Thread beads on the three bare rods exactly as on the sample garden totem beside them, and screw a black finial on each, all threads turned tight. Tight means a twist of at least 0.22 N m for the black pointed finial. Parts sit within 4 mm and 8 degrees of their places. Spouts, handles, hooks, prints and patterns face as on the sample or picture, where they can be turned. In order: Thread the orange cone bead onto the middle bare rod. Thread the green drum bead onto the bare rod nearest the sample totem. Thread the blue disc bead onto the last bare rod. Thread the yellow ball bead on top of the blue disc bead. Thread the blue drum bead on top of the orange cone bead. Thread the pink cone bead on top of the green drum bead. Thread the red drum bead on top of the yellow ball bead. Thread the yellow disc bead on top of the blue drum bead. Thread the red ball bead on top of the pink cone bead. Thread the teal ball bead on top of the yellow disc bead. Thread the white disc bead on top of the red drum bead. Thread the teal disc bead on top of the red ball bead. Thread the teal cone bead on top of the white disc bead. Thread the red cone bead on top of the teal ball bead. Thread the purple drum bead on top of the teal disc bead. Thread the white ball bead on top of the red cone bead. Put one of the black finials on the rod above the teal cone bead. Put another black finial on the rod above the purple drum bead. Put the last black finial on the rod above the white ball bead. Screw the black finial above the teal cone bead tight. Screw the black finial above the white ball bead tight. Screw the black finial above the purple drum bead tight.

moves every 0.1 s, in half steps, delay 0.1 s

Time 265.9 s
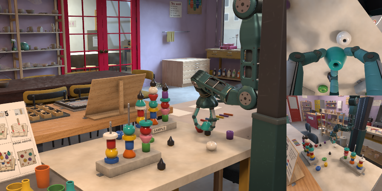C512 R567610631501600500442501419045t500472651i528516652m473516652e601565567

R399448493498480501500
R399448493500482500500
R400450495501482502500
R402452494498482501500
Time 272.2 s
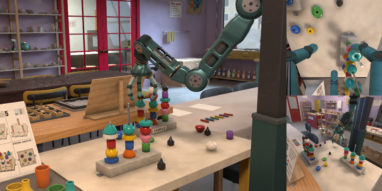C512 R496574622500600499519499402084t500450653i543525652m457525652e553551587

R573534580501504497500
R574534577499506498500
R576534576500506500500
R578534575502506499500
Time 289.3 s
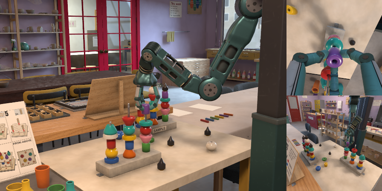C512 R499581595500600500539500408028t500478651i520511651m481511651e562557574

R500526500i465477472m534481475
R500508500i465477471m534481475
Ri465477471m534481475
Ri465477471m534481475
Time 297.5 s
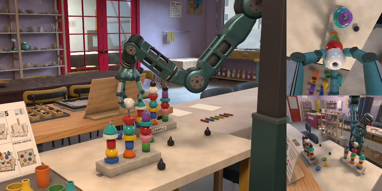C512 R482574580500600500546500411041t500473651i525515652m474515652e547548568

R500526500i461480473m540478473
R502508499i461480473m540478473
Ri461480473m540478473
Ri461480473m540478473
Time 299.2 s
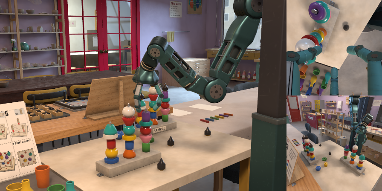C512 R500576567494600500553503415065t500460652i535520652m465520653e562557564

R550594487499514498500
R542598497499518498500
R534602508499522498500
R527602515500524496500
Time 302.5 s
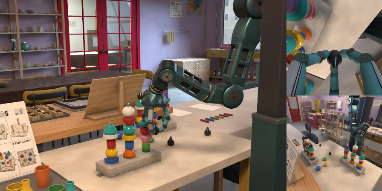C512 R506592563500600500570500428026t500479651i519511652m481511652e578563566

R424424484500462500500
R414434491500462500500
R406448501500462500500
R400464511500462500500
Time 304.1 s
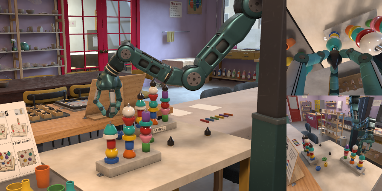C512 R465579565500600500598500481026t500479651i519511652m481511652e543545567

R502520503
R501520502
R500520500
R500518500
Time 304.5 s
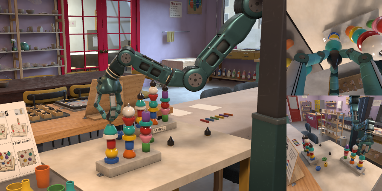C512 R465582565500600500598500481026t500480651i519511652m481511652e544546567

R502520499
R500522500499506498500
R500524500501540497500
R502524499500576496500
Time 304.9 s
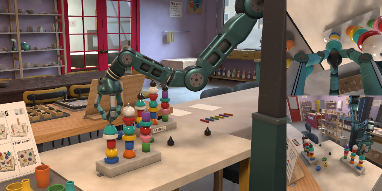C512 R465583566499600500597501476026t500479651i519511652m482511651e545546567

R502522499500594496500
R501522497501600497500
R501522497501600497500
R500522500501600497500
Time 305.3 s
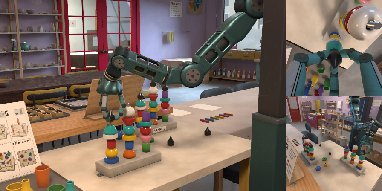C512 R465584565499600499561500420026t500479651i519511652m482511651e540542563

R499508503501600497500
R501502502502598499500
R501504502502594499500
R501504502502588499500
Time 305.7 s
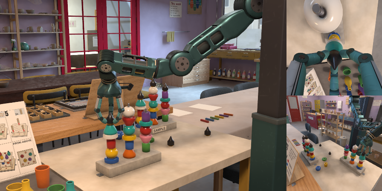C512 R465585565500600500493500400026t500479651i519511652m481511651e530531560

R501502502500562500500
R501502502500528500500
hold
hold
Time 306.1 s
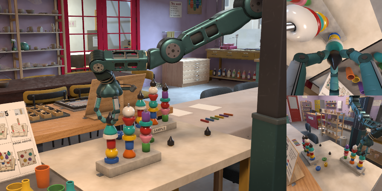C512 R465585565500600500458500409026t500479651i519511652m481511651e523519560

Rt500526486i467481476m533481476
R499498503499498498500t500512495i483491492m517490492
R497488506499494498500t500499500i499500500m500500501
R492474514496490498500i501500500m499500500
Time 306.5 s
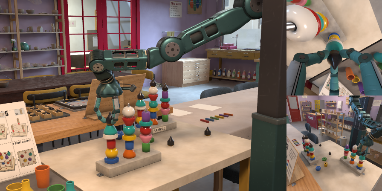C512 R465585565501600500458500409027t500479651i520511652m481511652e522518560

R488450532494484497500t500498499i500500499m499501499
R486434552493478495500t500498500i499499498m499501499
R496444574491474492500t500496500i499499498m496502500
R506462591488474491500t500489501i507504499m491505501
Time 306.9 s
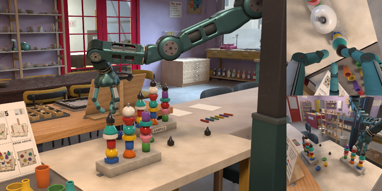C512 R463575573505600496470497405032t500477651i522513652m480512651e521517563

R520486599490478490500t500484501i513507500m486508501
R530504598491484489500
R544518593493486492500t500492501
R552526588494488494500
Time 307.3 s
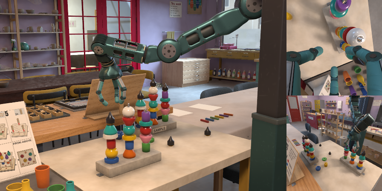C512 R468573593513598489484491402060t500461652i533519652m467519653e522520576

R557534580498490497500
R561538574499490498500
R568544567502490499500
R572546562503490501500
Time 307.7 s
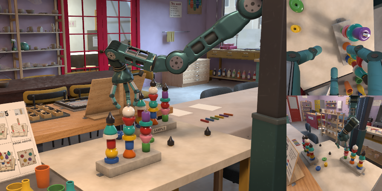C512 R481580610517598488492489401064t500460653i535520652m465520653e532532585

R576550556502492503500
R577550550502492503500
R578552548504492502500
R579554545505492504500
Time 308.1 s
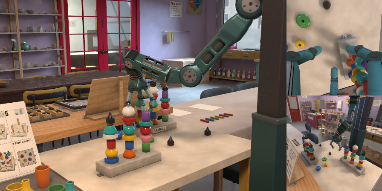C512 R497591623515598491498491400064t500460653i535520652m465520653e547546589

R578556543504494507500
R577558541504496507500
R577562541504496507500
R573566539505498509500
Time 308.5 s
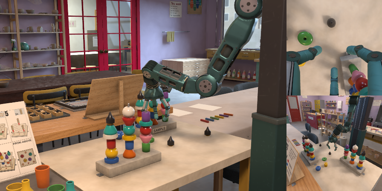C512 R513603632511599494503494400064t500460653i535520652m465520653e563556588

R566570536506502510500
R558572529507504512500
R540564518508506509500
R524548509507508508500
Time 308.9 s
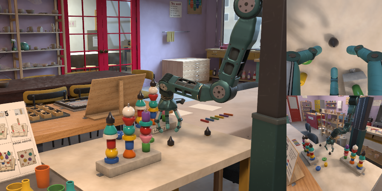C512 R527618639503600498502497400064t500460653i535520652m465520653e578561585

R509526504
hold
hold
hold
hold
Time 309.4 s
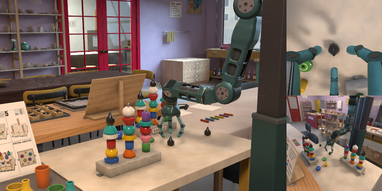C512 R529623640500600500499500400064t500460653i535520652m465520653e581563584

R500522500t500503500i498499501m503499500
R500544500t500509500i493496501m507496500
R501548502t500512500i490494500m511494500
R501538502t500512500i489494500m511494500
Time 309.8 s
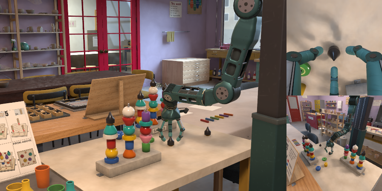C512 R529629640501600500499500400055t500465653i532518653m469518653e581562584

R500526500t500512500i489494500m511494500
R502514499t500512500i489494500m511494500
Rt500511500i489494500m511494500
Rt500507496i489494494m510494494
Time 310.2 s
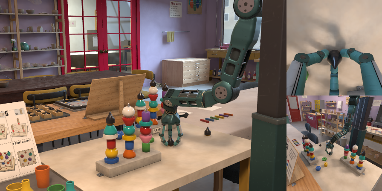C512 R528634641500600500499500400029t500478653i521512654m480512654e580562585

R502500499t500519489i475485483m525486483
R502494499500500500500t500529480i463479469m536479469
R499474498500494500500t500530481
R498454497500486500500t500524486i469482478m530483478
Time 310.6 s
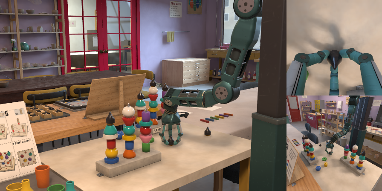C512 R529633640500600500500500400026t500480652i519511652m482511652e580562584

R492430491500478500500t500520489i474485483m526485483
R487414482500474500500t500521488i472484481m528484481
R480410470500470500500t500525486i469482477m531482478
R473412460500468500500t500527484i465480474m534480474
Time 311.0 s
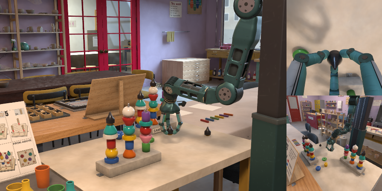C512 R527617638500600500516500401026t500479651i519511652m481511652e583563582

R467418450498468501500t500529483i464479472m535480472
R464424445498470501500
R462428441499470498500
R459428440499470498500
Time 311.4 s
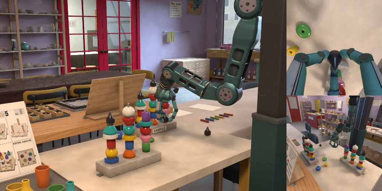C512 R520599627500600501539501408026t500480651i519511652m482511652e582563580

R458430439498470501500
R460430438498470501500
R461430439499472498500
R459430440499472498500
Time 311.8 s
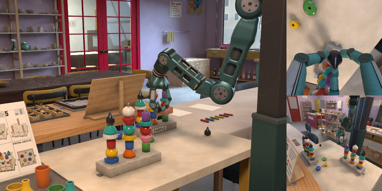C512 R511584613500600501558501419026t500480651i519511652m482511652e576562580

R458432439498470501500
R460438438498468501500
R466458444499466498500
R471482454499466498500
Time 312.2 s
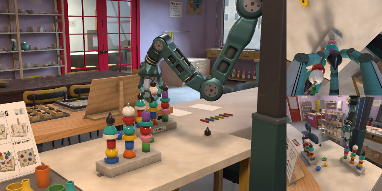C512 R503570600500600501575500434026t500480651i519511652m482511652e565558579

R481508471498474501500
R490524487498482501500t500526485i466481475m533481475
R498520497t500521489i473484482m527485482
Rt500520490i474485483m526485483
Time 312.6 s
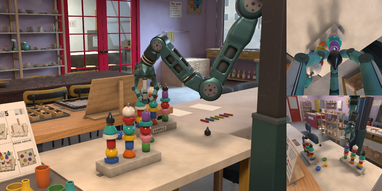C512 R499572594501600500586500449026t500479651i519511652m482511652e563558577

hold
hold
R499508503
R498516504
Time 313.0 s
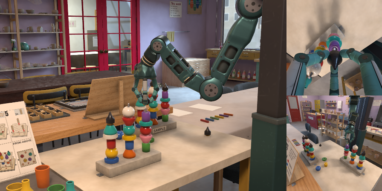C512 R499573594500600500586500449026t500479651i519511652m481511652e564558577

R499520503
R500518500
R500518500
R500518500
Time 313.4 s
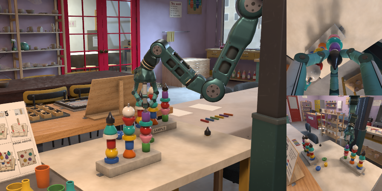C512 R499577595500600500586500449026t500479651i519511652m481511652e566559577

R500518500t500521489i472483481m527484482
R500520500500504500500t500524486i468481477m530482478
R500520500499532498500t500527484i465480474m533481476
R500520500498564497500t500529482i464479472m535480473
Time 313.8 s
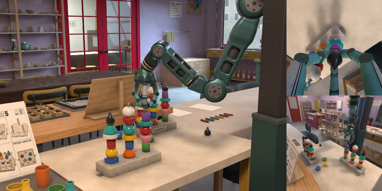C512 R499578595499600500584501445026t500479651i519511651m482510650e567559577

R500518500500580496500m535480474
R500518500501582497500
R498502501502582499500
R501500502501576502500
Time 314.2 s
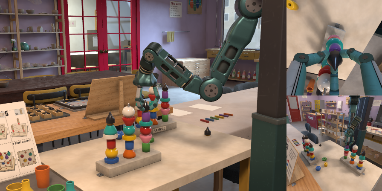C512 R499580595500600500541500409026t500480651i519511651m481511651e563558575

R499500503501550502500
hold
hold
hold
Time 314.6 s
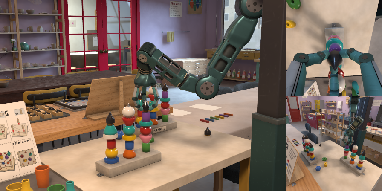C512 R499580595500600500512500401026t500480651i519511651m481511651e558555574

R498498501t500515493i480488489m520488489
R499496503t500499500i499500500m501500500
R500486512500498500500i501500500m499500500
R503478526500496500500t500499500i501500500m499501500
R515470551501498502500t500498500i500500499m500500499
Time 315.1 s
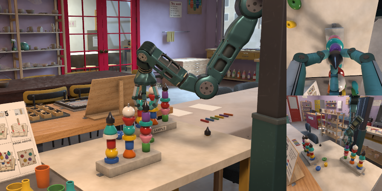C512 R499578596500600500513500401032t500479651i522513653m478513653e558555574

R530472573t500497500i500500499m502499498
R549488585501506502500t500490501i507504500m497502498
R560506588501514502500t500484501i512507501m490506500
R562522584500518500500t500485501i512507501m488507501
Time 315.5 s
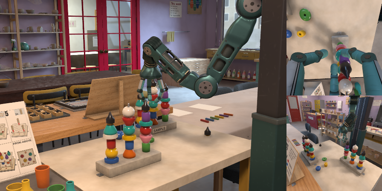C512 R506575611499600501510501401040t500472651i525514652m475514651e559556580

R561530578499520498500
R562536575499522498500t500496500
R566540575501522497500i502501500
R567542572502520499500
